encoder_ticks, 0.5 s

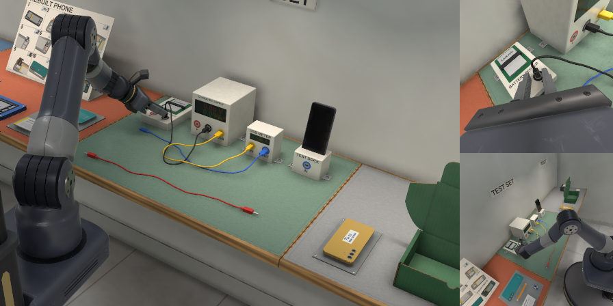R joints -19 54 73 -72 46 -71, 700 62 59, 63 -51 -59, -63 -78 0, 25. Torso joints 421. Base. Camera -783 -755 910, 80 31 -51, 39 -92 7
1828,2659,2878,1224,2572,1242,25,421,0,0,2048

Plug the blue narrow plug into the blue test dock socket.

1825,2581,2859,1492,2612,1125,25,421,0,0,2048
